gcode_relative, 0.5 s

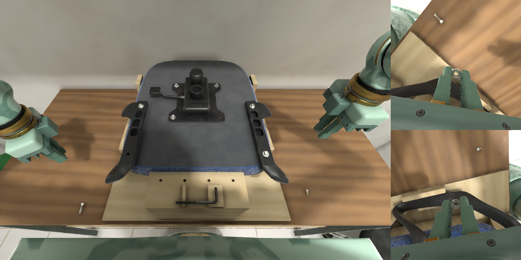R 375 -330 1044, 0 1 -100, -100 1 0, 15. L 325 355 1006, -1 0 -100, 85 53 -1, 15. Base. Head 0 54. Camera 131 0 1386, 58 0 -81, 0 -100 0

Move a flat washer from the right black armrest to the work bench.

T1 G91 G1 X-38.0 Y-55.0 Z-109.1 A-0.4 B0.2 C0.1 S0.5
T2 G91 G1 X1.8 Y22.0 Z-104.6 A0.0 B-0.3 C16.0 S0.3
